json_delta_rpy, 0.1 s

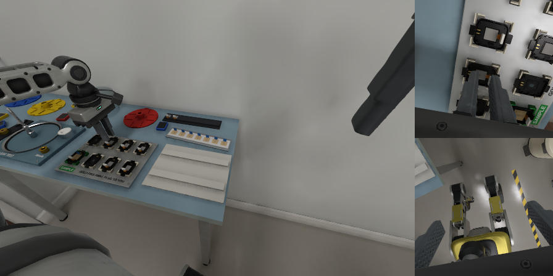R 266 -97 334, 0 0 -100, 0 -100 0, 110. L 340 506 58, 1 -1 -100, -98 -20 0, 15. Base. Head 25 42. Camera 115 35 407, 67 31 -67, 42 -91 0

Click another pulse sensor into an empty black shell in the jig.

{"left": {"position": {"x": 20.9, "y": -10.1, "z": 0.8}}}
